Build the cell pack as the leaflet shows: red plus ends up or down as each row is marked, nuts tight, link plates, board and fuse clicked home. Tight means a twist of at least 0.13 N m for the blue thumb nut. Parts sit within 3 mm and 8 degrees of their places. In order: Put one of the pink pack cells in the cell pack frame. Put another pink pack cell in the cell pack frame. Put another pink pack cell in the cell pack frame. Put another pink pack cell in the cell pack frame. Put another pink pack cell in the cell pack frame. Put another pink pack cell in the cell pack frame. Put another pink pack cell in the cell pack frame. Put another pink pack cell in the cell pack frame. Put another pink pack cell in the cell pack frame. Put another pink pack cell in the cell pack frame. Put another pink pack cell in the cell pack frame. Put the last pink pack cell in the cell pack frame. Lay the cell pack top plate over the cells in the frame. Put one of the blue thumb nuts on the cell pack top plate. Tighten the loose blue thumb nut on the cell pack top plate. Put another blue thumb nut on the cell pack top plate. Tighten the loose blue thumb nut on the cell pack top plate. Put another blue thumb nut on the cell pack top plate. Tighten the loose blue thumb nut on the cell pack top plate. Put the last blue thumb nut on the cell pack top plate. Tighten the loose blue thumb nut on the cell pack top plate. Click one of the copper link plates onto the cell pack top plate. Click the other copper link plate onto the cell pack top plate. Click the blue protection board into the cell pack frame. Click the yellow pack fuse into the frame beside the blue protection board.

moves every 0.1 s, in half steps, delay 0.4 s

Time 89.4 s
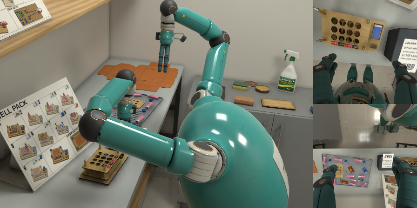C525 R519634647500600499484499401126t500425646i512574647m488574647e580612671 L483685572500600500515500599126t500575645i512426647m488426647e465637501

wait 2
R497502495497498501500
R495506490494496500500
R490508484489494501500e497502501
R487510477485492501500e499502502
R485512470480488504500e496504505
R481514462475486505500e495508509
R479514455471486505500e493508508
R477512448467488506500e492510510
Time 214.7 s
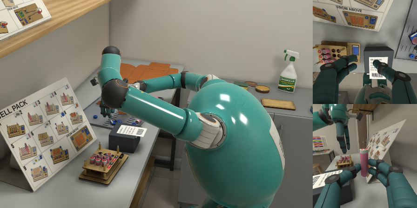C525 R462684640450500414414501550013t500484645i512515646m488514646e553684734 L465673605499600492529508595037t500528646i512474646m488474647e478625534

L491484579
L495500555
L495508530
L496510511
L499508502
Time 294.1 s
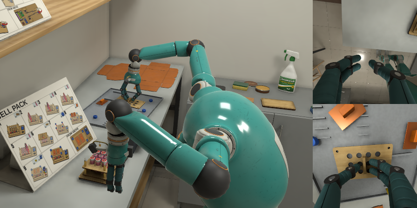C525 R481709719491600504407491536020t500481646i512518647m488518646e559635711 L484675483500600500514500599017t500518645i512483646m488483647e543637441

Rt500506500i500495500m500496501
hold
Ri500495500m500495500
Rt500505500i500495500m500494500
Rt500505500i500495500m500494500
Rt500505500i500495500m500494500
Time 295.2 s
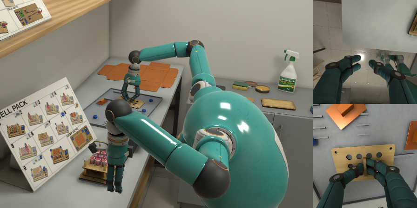C525 R481710719491600504407490536003t500490646i512510647m488510647e558635711 L484675483500600500514500599017t500518645i512483646m488483647e543637441

hold
hold
R500490500i500491496
R500478494498498499500
R498464474500492500500
R495456450500484500500
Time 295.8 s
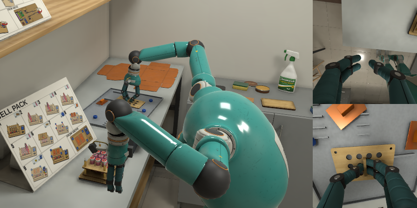C525 R481710719491600504407490536001t500491645i512509647m488509647e559635711 L484675483500600500514500599017t500518645i512483646m488483647e543637441

R492456420501476498500
R490460396501468498500
R487464384501464498500
R488464381499464497500
R488464381499464497500
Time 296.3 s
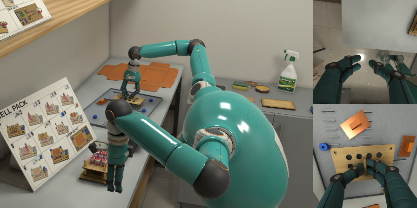C525 R480702711491600503404491528001t500491645i512509646m488509647e559634711 L484675483500600500514500599017t500518645i512483646m488483647e543637441

R488464381501464498500e422552500
R488464381501464498500e407550489
R488464381501464498500e397540475
R488470381499464497500e397530462
R486476380498464499500e398510452
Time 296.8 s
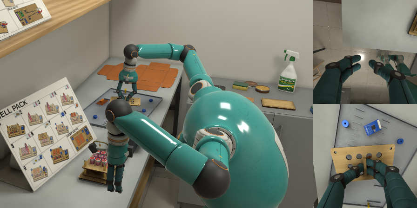C525 R476692679493600500400493495001t500491645i512509646m488509647e549642712 L484675483500600500514500599017t500518645i512483646m488483647e543637441

R488486376498464499500e407492444
R488492374498464499500e415478439
R488498376498464499500e416486429
R488500376498464499500e420486422
R488500376498464499500e429478416
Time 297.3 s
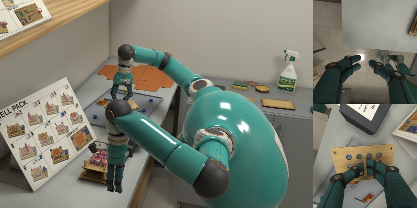C525 R473684646494600498408493462001t500491645i512509646m488509647e522651704 L484675483500600500514500599017t500518645i512483646m488483647e543637441

R488500376497462501500
R488500376499462502500
R488498376497464501500
R486498374497464501500
R488500376497464503500m500490495
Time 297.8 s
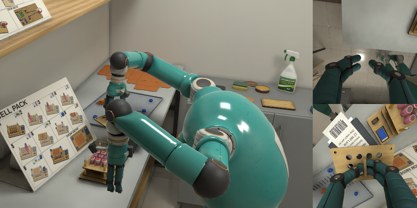C525 R469684612496600495426494433001t500491645i512509646m488509647e499646684 L484675483500600500514500599017t500518645i512483646m488483647e543637441

R487502378497464503500e475490391
R489504385497466503500e483492396
R492510409499472502500
R493518437499480502500
R494516467497490501500
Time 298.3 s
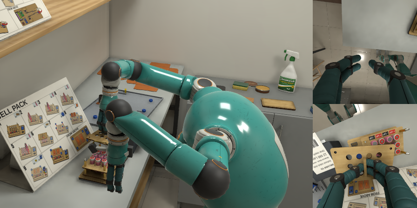C525 R465684578497600493454492412001t500491645i512509646m488509647e485646655 L484675483500600500514500599017t500518645i512483646m488483647e543637441

R497512489
hold
R502502501499500502500
hold
hold
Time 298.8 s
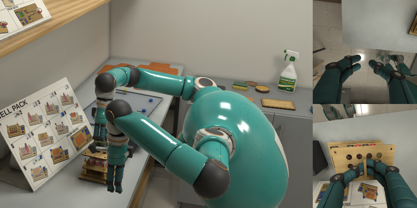C525 R463687560498600491471491405001t500491645i512509646m488509647e482646635 L484675483500600500514500599017t500518645i512483646m488483647e543637441

hold
R500502500
R499504502
R499506502503500499500
R499508502
R499510502503500499500
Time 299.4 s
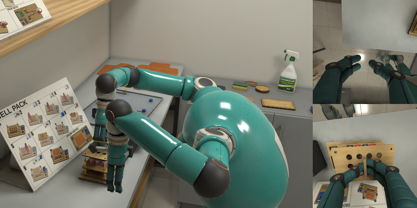C525 R463688560497600491471491405001t500491645i512509646m488509647e482647635 L484675483500600500514500599017t500518645i512483646m488483647e543637441

R499512504
R499510502502500501500
R499510502502500501500
R500510500
R500510500
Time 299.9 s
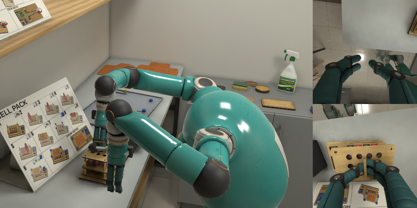C525 R463690560498600493471492404001t500491645i512509646m488509647e482648635 L484675483500600500514500599017t500518645i512483646m488483647e543637441

R500508500
R500508500
R500508500
R500508500
hold
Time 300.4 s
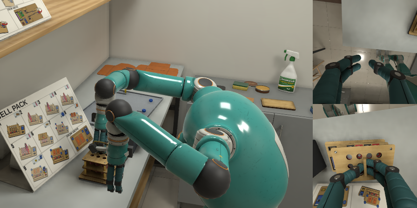C525 R463693560498600494471493404001t500491645i512509646m488509647e482649635 L484675483500600500514500599017t500518645i512483646m488483647e543637441

hold
R500500500
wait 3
Rt500507497i500495498m500494498
R500504500t500501500i500499500m500499500
Rt500499500i500501500m500501500
Rt500497500i500503500m500503500
Rt500496500i500504500m500504500
Rt500493500i500507500m500507500
Rt500492499i500510500m500510500
Rt500494500i500511501m500510501
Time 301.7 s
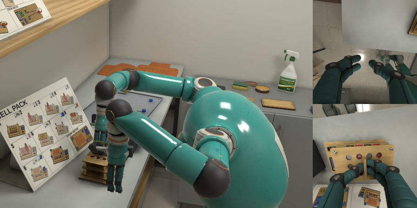C525 R463694560498600494471493404003t500490646i512510647m488510647e482650635 L484675483500600500514500599017t500518645i512483646m488483647e543637441

Rt500494500i500509500m500508500
R499502502t500494501i500506501m500506500
Rt500494501m500504500
Rt500496501i500500501m500501500
R499498502t500501500i500498499m500496499
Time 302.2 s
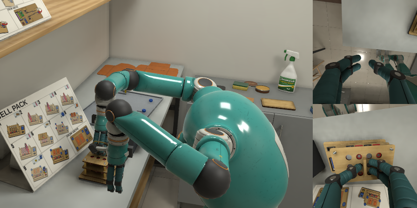C525 R463694560498600494471493404017t500484644i512518646m488518646e482650635 L484675483500600500514500599017t500518645i512483646m488483647e543637441

R499488502t500506499i500494499m500492499
R503476509t500509497i500491497m500490497
R508466528502498501500t500508497m500492498
R514466553t500493502i500500501m500501501
R521476583503496499500e510484579
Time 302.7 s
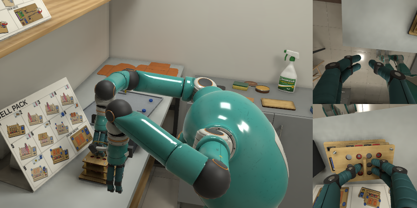C525 R463694560498600494471493404021t500483644i512522646m488522646e482650635 L484675483500600500514500599017t500518645i512483646m488483647e543637441

R528490608503494499500e520476605
R533498620503494499500m500502501e531484619
R534502622503494499500e538500617
R533502620503494499500e546504612
R532502622503494497500
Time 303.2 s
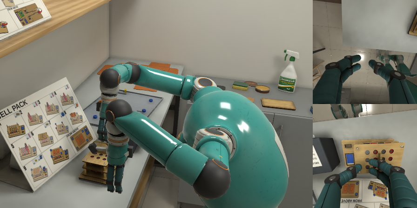C525 R467686574498600495474494404017t500483644i512518646m488517646e483647645 L484675482500600500514500599017t500518645i512483646m488483647e543637441

R532500622503494497500
R534500622505494497500
R534502622504494499500
R532506622504492499500
R531516617503492497500e609488578
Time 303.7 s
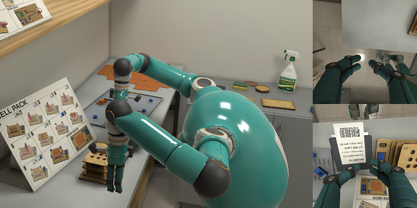C525 R476687608499600496479496402020t500481645i512518646m488518646e495645677 L484675483500600500514500599017t500518645i512483646m488483647e543637441

R529528610503494497500
R527542597503496499500
R521550578503496499500
R511552550503496499500
R505544525
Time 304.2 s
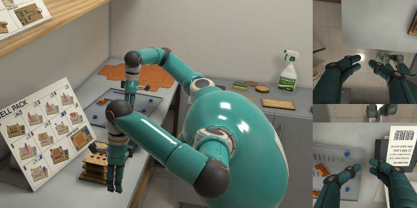C525 R485689641500600498486498401020t500481645i512518646m488518646e520645702 L484675483500600500514500599017t500518645i512483646m488483647e543637441

R501532509
R499520502
hold
hold
R500500500
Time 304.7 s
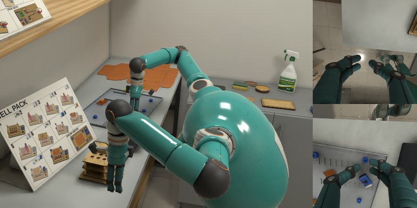C525 R490701656501600500489500401020t500481645i512518646m488518646e540644711 L484675483500600500514500599017t500518645i512483646m488483647e543637441

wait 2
R498508499500498500500
R496516501500494500500
R494526500500488500500
R492534499500486500500
R494536500500490500500
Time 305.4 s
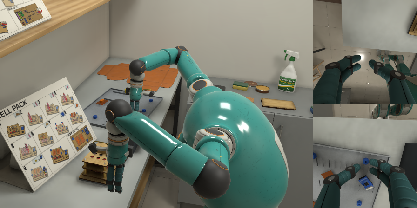C525 R490703656500600500489500401020t500481645i512518646m488518646e540644711 L484675483500600500514500599017t500518645i512483646m488483647e543637441

R498530499
R500522500499498502500
R500514500
hold
Rt500499501
